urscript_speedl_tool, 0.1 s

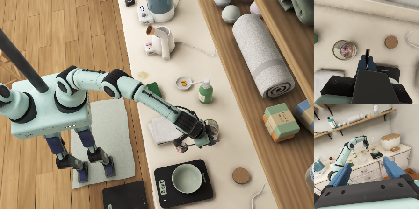R -693 844 444, 98 18 2, 1 10 -100, 94. L 104 1126 498, 43 90 7, 16 0 -99, 10. Camera 1258, -8 85 52, 100 10 0

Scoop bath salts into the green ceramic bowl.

speedl(in_tool([0.000, 0.000, 0.000, 0.00, 0.00, 0.00]), a=5) # right
rq_move(0) # right
speedl(in_tool([-0.028, 0.153, -0.005, -0.07, 0.30, 0.15]), a=5) # left
rq_move(255) # left
